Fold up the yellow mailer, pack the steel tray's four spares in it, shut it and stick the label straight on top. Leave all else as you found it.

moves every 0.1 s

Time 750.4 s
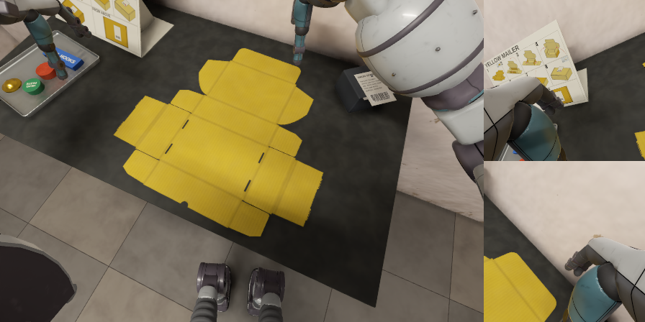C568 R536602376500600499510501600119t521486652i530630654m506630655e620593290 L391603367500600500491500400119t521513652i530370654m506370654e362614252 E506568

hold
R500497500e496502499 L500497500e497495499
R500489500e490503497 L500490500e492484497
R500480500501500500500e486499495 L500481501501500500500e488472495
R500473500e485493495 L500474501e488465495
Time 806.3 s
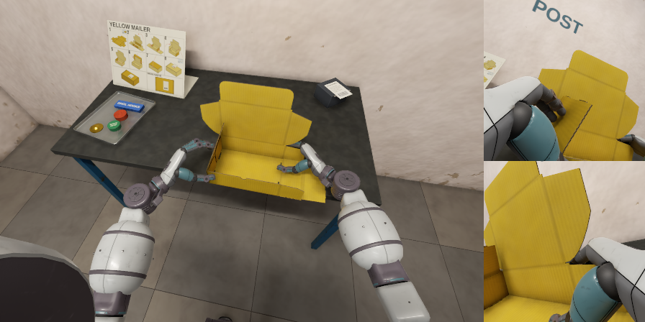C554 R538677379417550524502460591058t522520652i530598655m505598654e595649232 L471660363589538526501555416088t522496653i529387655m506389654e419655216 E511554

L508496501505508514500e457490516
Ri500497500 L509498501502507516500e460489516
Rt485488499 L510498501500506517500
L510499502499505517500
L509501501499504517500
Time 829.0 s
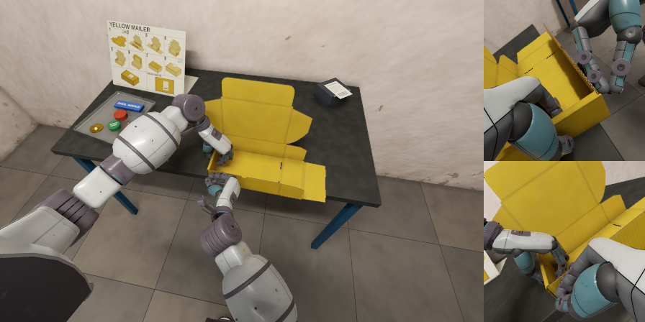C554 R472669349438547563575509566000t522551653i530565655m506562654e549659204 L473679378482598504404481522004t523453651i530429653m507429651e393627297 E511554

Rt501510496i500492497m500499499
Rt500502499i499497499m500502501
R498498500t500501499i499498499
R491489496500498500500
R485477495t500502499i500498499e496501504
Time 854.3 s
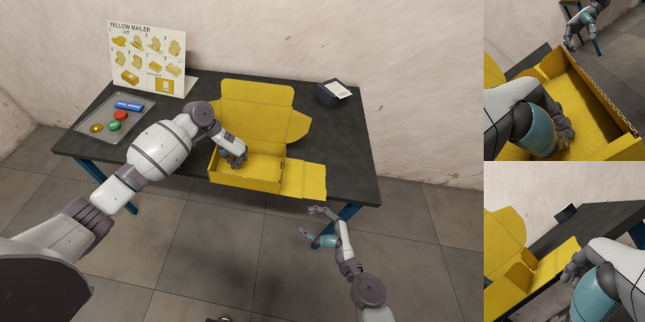C554 R556686319424531557559500580059t521518653i530597654m506598654e573643157 L490680375499600501402499521000t518445651i531441653m505437653e401633295 E511554

R512527502502506504500e465510508
Re488504504
hold
R501501501
R501501503
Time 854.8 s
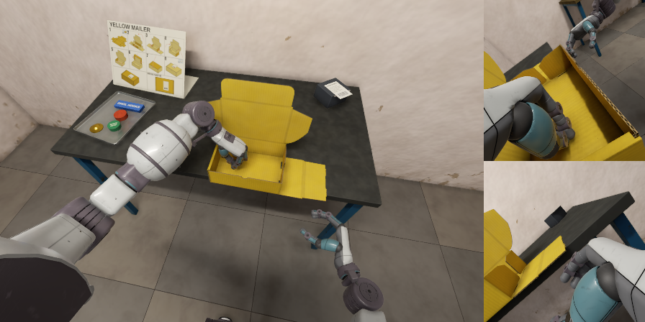C554 R560693319426527561564500577059t521518653i530597654m506598654e564646160 L490680375499600501402499521000t518445651i531441653m505437653e401633295 E511554

R502501515
R503500528e516507521
R503493530e525505521
R503485523500500500500e532499513
R502477513
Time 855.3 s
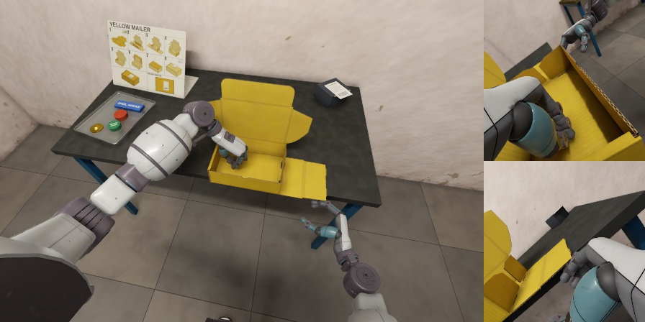C554 R561691329426527561563500577059t521518653i530597654m506598654e574648167 L491680375500600501402499521000t518444651i531441653m505437653e402633295 E511554

R500472507500499499500i500501500
R497472507e533490500
R493474510499498499500i499501500e504500503
R487477513499498499500e475511506
R482481515498498498500e463515509
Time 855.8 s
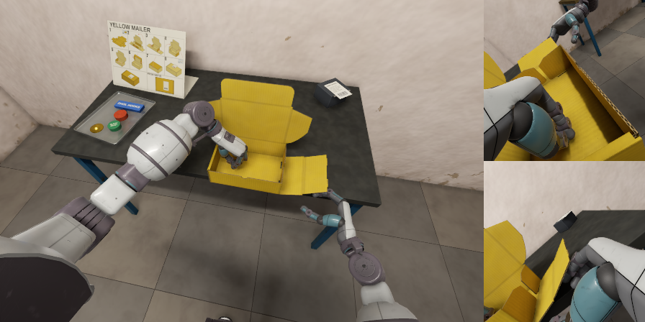C554 R559677333425529559562500579059t521518653i529598654m506598654e581647168 L490680375499600501402499521000t518445651i531441653m505437653e401633295 E511554

R479486516497498497500e459515513
R477489516497497497500i501500501e467512515
R475493516498496497500e481510516
R475496516498495496500e492508518
R481498515499491496500i501499500e517504520
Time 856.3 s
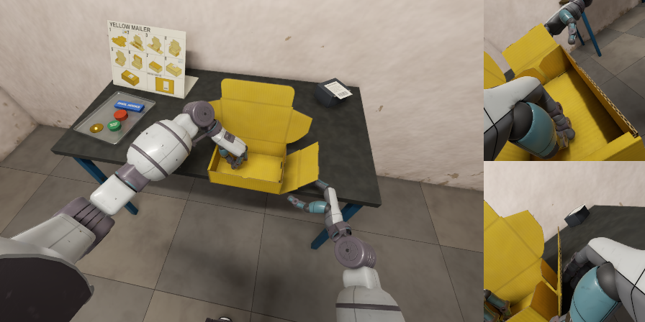C554 R546670341423536553557500582060t521518653i530599655m506598654e567652176 L491680375500600501402499521000t518444651i531441653m505437653e402633295 E511554

R489497513500485495500e547497524
R496499511500482494500i501499500e565491527
R499499510501482494500
R498499510501482494500i500499500
R497499510500482494500
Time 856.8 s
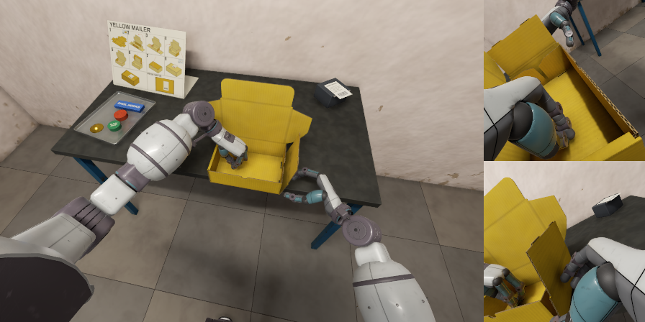C554 R542669345415544530531494595059t521518653i530597655m506598654e595648190 L490680375499600501402499521000t518444651i531441653m505437653e401633295 E511554

R499499508500487496500
hold
Ri500501499
R499501501
Ri500501499
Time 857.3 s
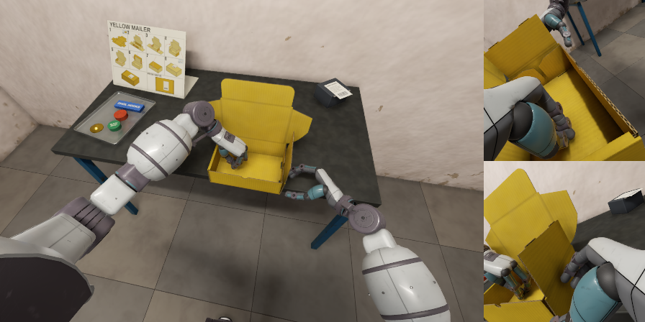C554 R542669345414547521520492598059t521518653i530597654m506598654e603646197 L491680375500600501402499521000t518444651i531441653m505437653e402633295 E511554

Ri501501500
R501500504503497498500
R502497506509493494500i501501501
R503495508513491492500
R503495508513490491500
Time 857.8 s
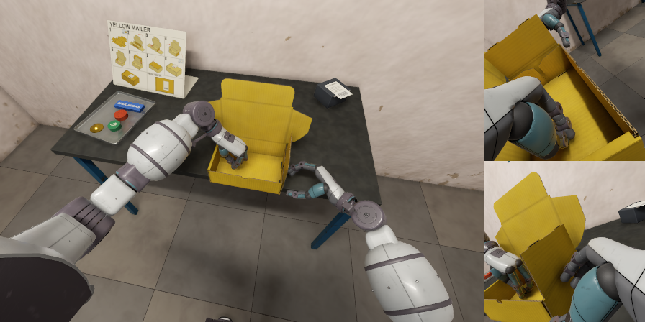C554 R543667347416551520511480597060t521518653i530598654m506598654e607645200 L491680375500600501402499521000t518444651i531441653m505437653e402633295 E511554

R503496508513490491500
R502495508513490492500
R502495508513490492500i500501500
R502495509514489493500
R503494510514489493500
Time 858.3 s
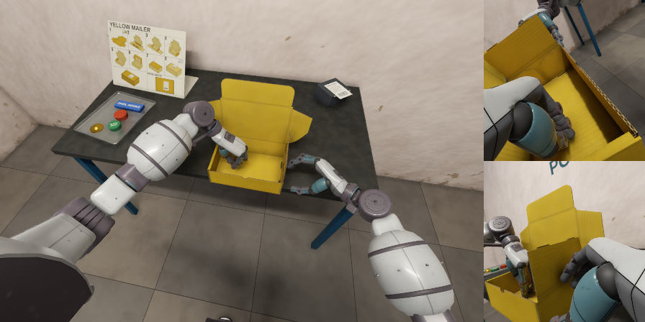C554 R544664350421558518489457589059t521518653i530597655m506598654e607645207 L491680375500600501402499521000t518444651i531441653m505437653e402633295 E511554

R503495510514490493500
R502494510514490493500
R502495510513489494500
R502494511513489494500
R502494511514490494500
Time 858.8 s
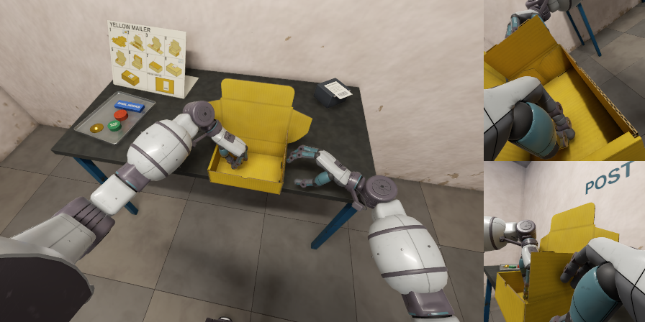C554 R546661354424563520467438571059t521518653i530597654m506598654e605646216 L491680375500600501402499521000t518444651i531441653m505437653e402633295 E511554

R499493512514489494500
R494492513513488494500
R491491514512488495500i500502500
R489492514512488495500
R487495514512487495500i500503501
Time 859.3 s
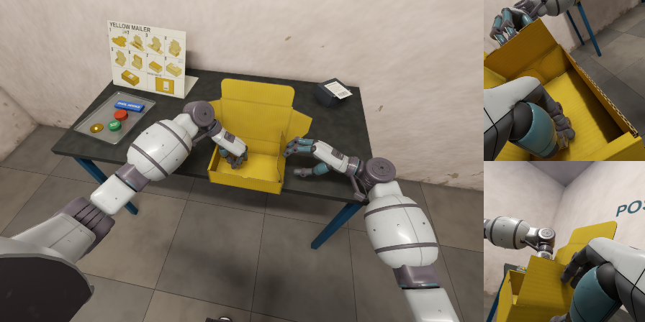C554 R543656360427565520448427545059t521518653i530597654m506598654e603646230 L491680375499600501402499521000t518444651i531441653m505437653e402633295 E511554

R486500514511487493500
R485506513509487490500
R486510511507488488500
R487511509503492485500
R489511506499496483500
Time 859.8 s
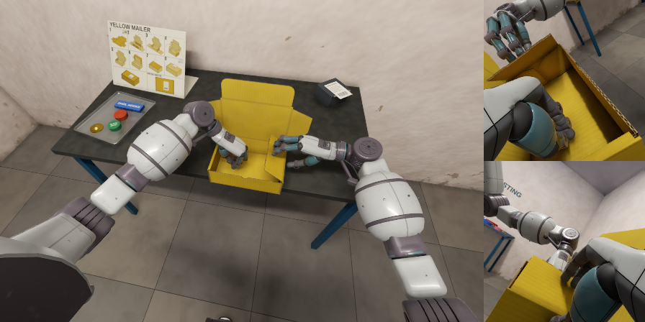C554 R536658365435575516428433521060t521518653i530599655m506598654e603642245 L491680375499600501402499521000t518444651i531441653m505437653e402633295 E511554

R493507504498498487500
R498504502499499494500i499501499
Ri499500499
Ri500499499
hold
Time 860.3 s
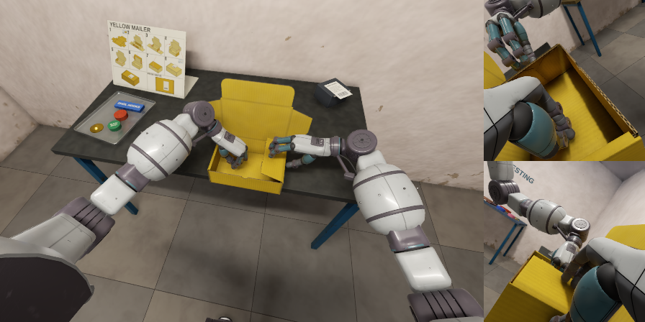C554 R535660365444582514421442520061t521518653i529599654m505599654e606640248 L491680375500600501402499521000t518444651i531441653m505437653e402633295 E511554

R498504501499501495500i501499500m501499501
R496506499497501489500
R496507499496501486500
R497508501496501485500
R497509501495500485500
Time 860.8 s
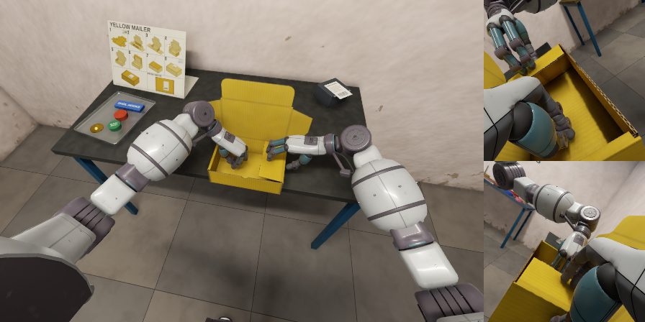C554 R534663364460591511412458524060t521518653i530598654m506599655e610637250 L491680375500600501402499521000t518444651i531441653m505437653e402633295 E511554

R498508502495500485500
R499508502496500485500
R499509503496500485500m500498499
R500507502497500490500m499498499
R500504502498500496500
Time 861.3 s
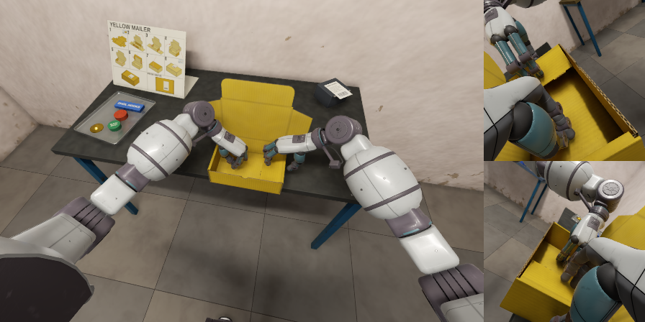C554 R534667364484599505405483526060t521518653i530598654m506598654e612632258 L491680375500600501402499521000t518444651i531441653m505437653e402633295 E511554

hold
hold
R501504503499500498500t500501500m500499500
R500505503499500497500t500504500i500496500m500500501
R500506503499499496500t500505500i500495500
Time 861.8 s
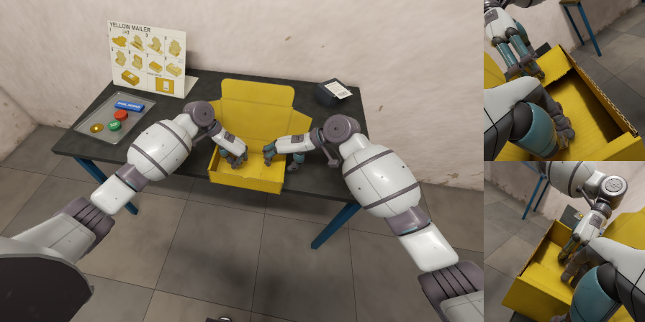C554 R535667364486599504404486526060t521518653i530598654m506598654e612632259 L491680375500600501402499521000t518444651i531441653m505437653e402633295 E511554

R500507502499499496500
R500508502498499496500t500504500i500495500
R499509502498499495500t500503500i500501500m500500499
R499509503498499495500t500503500
R500508503499500496500t500503500
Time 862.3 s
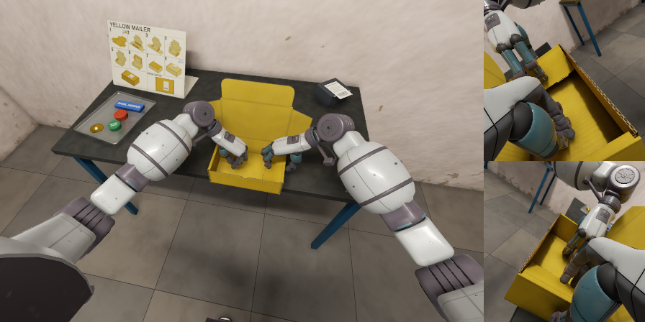C554 R534670365494600502403494524052t521524653i530595654m506599654e611631262 L491680375500600501402499521000t518444651i531441653m505437653e402633295 E511554

R500507502499500496500t500503500
R500507502499499496500t500503500
R500507502499499496500t500503500
R500507502499499497500t500503500
R500507502499500497500
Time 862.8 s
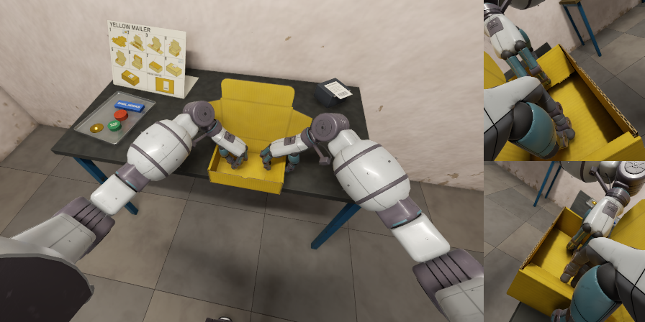C554 R535673365500600501403500523049t522528653i530596654m506599654e610630264 L491680375500600501402499521000t518444651i531441653m505437653e402633295 E511554

R500507502499500496500t500498500
R500507502499499496500t500503499i500496500m500499500
R500506502499499497500
R500508502498499496500
R500509502498499496500t500503500m500499500
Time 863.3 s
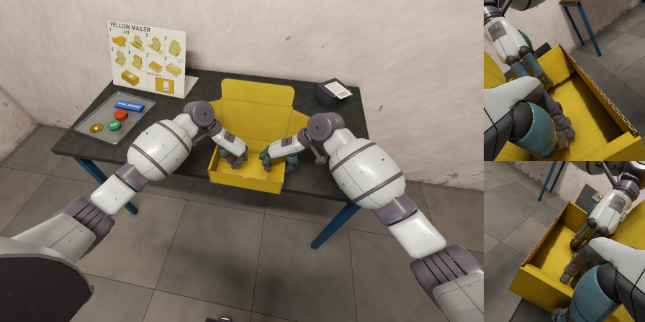C554 R535675365507600499403507522045t522530652i530593654m506598654e609629267 L491680375500600501402499521000t518444651i531441653m505437653e402633295 E511554

R500509502499500496500t500503500i500498500m500498500
R500507502499500497500t500505500
R500506502499499497500t500506499i500496500m500498500
R500507502t500507499i500496500m500498500
R501505501500500501500t500508499i500495500m500497500
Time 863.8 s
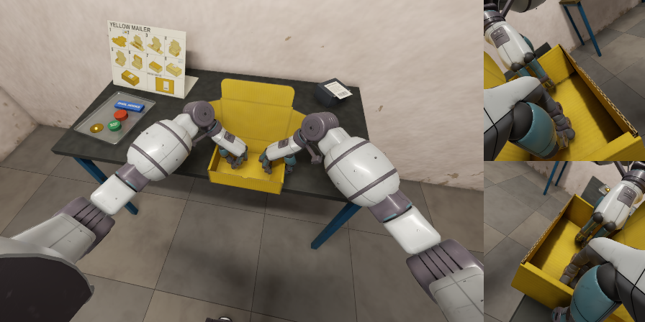C554 R535678365512599497403513521041t522532653i530591654m506595654e608629268 L491680375500600501402499521000t518444651i531441653m505437653e402633295 E511554

R502503501501500505500t501509498i500495499m500497500
R503502501502500508500t501510498i500495499m500497500
R503502501502500509500t501511498i500493499m500497500
R503501501502500509500t501511498m500497500
R502501501501500508500t501511498i499493499
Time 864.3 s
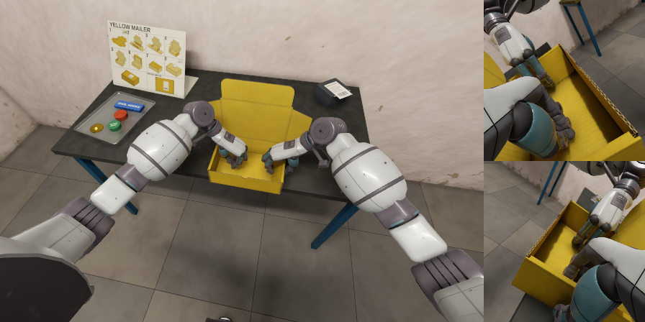C554 R536678365500600500402500521032t522536652i530587654m506591654e610631263 L490680375500600501402499521000t518444651i531441653m505437653e402633295 E511554

R501501501501500508500t501512497i499493498m500497499
R501501501502500508500t501513497i500492498m500496499
R502501501502500508500t501514496
R502501501501500508500t501515496i500494499m500497500
R502501501501500509500t502515496i500493499m500498500
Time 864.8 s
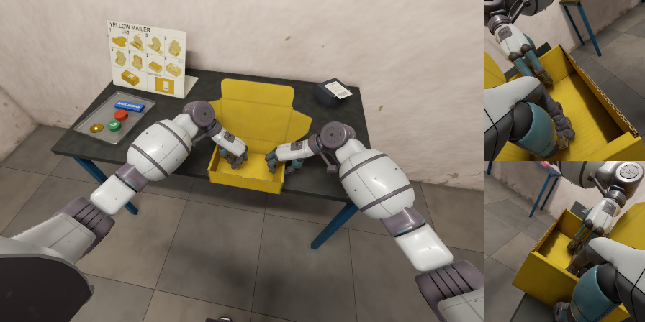C554 R537677364487599503403487521024t521540652i530583653m506586653e611633258 L490680375500600501402499521000t518444651i531441653m505437653e401633295 E511554

R502501501502499510500t502516496i500491498m500498500
R502501501502500509500t502516495i500489497m500497499
R501501501502500508500t502517495i500488497m500496499
R500500502501500505500t502518495i499487497m500496499
Rt502519494i499487497m500496499
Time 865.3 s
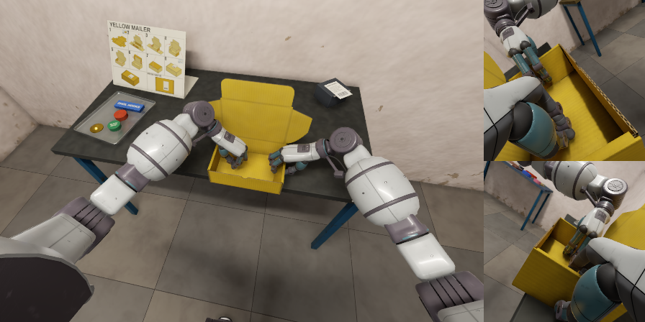C554 R538677364474596506406474520021t522542652i530583654m506584653e610635254 L490680375500600501402499521000t518444651i531441653m505437653e401633295 E511554

Rt502519494i499486496
Rt502521493m500496499
R499501502i500486496
Rt502519494i500488496
R498501502500500500500t502512497i500491498m500499500
R497502502498500494500t501508498i500494499m501500500
R495502503497500488500t501505499i500496499m500501500
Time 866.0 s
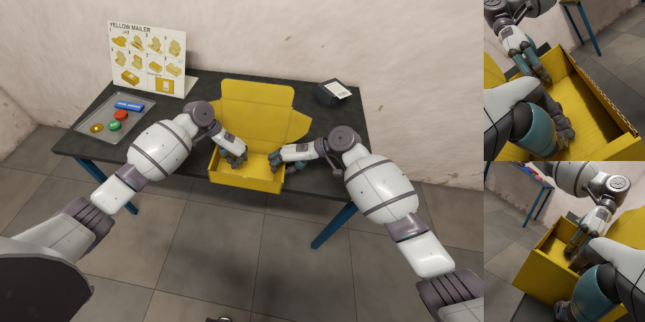C554 R537677364480598505404479521022t521541652i530583654m506584653e611634256 L490680375499600501402499521000t518444651i531441653m505437653e401633295 E511554

R494504503496500484500t501503499i500498499m500502500
R494505503496500483500t500502500i500499500m500502501
R494506503496499483500t500502500i500501500m500502501
R495506502496500484500t500506499i500498500
R497504502498500490500t501508498m500499500
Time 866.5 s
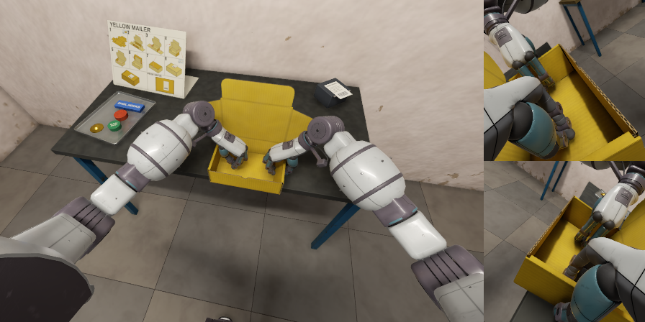C554 R537679364509600498403509521027t521538653i530584654m506587654e610629265 L491680375500600501402499521000t518444651i531441653m505437653e402633295 E511554

R499502502499500496500i500496500
Rt501507498
hold
Rt501508498
Rt502519494i500489497m500496498
Rt504531489i499481494m500492497
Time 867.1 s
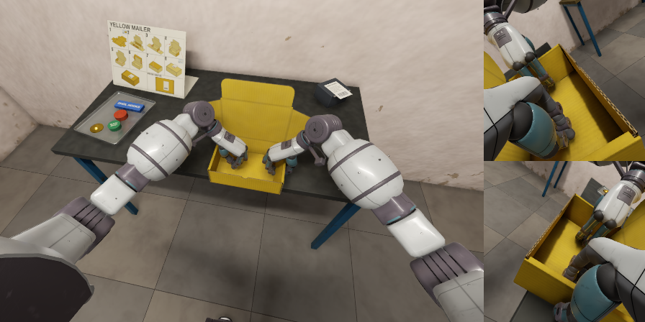C554 R537679364510599498403510521025t521539653i530583654m506585653e610629267 L491680375500600501402499521000t518444651i531441653m505437653e402633295 E511554

Rt504534487i499479493m500491497
hold
Rt504532487i500481494
hold
hold
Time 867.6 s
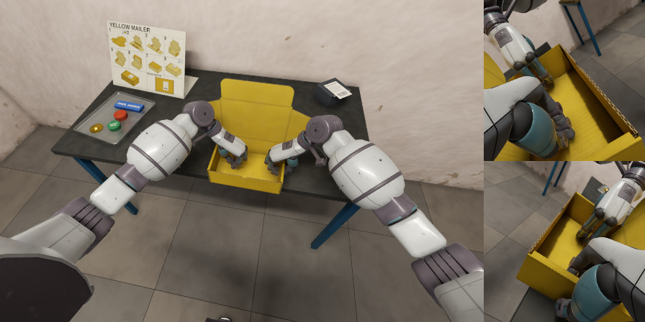C554 R538679364511599498403511521010t521546651i530575652m506577651e610629266 L490680375499600501402499521000t518444651i531441653m505437653e401633295 E511554

Ri500488496m500498500
Rm500499500
hold
Ri499491497
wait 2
R494499502501499505500
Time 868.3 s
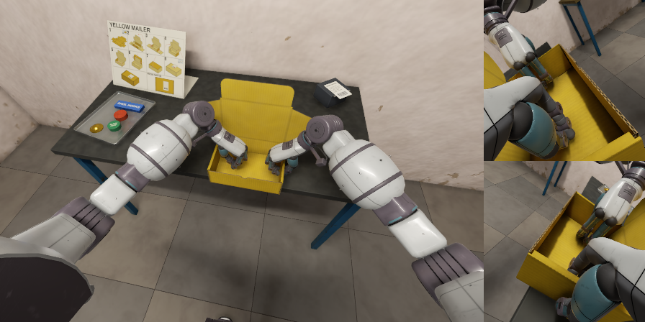C554 R538679364511599498403511521007t522547651i529572652m506576651e610629266 L490680375499600501402499521000t518444651i531441653m505437653e401633295 E511554

R496498502502499510500
R497498502502500512500
R497498502502500512500t504529488i500489496m500496500
R497497502503500512500t504530487i500488495m500496499
R497497502503500512500
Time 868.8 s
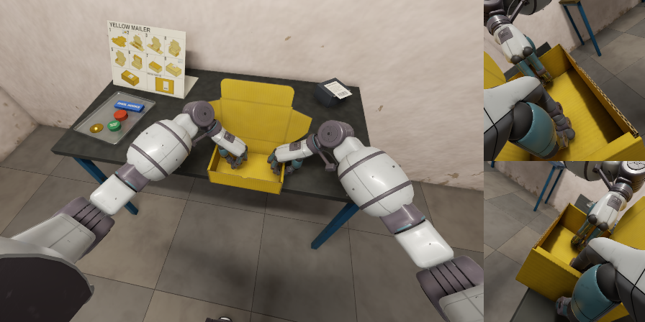C554 R538679364493600502403492521004t522548651i530571652m506574651e611631260 L490680375499600501402499521000t518444651i531441653m505437653e401633295 E511554

R498497502503500512500t504530487i500487495m500497499
R499496502502500512500t504529488
R500496501503500512500
R500496501503500512500t503527488i499485494
Ri499484494m501494497
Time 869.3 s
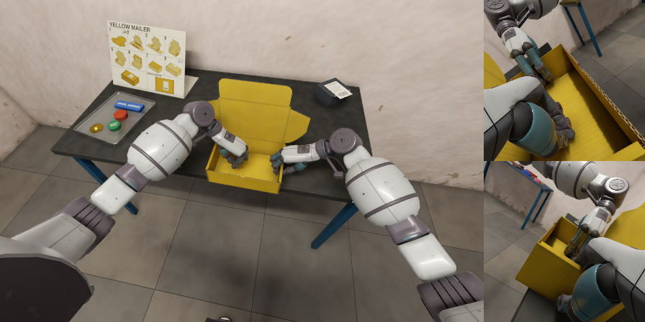C554 R538678364475597506406474520004t522550651i530574653m506575652e610635253 L491680375500600501402500521000t518443651i531441653m505437653e401633295 E511554

hold
R499496503500499502500
hold
hold
hold
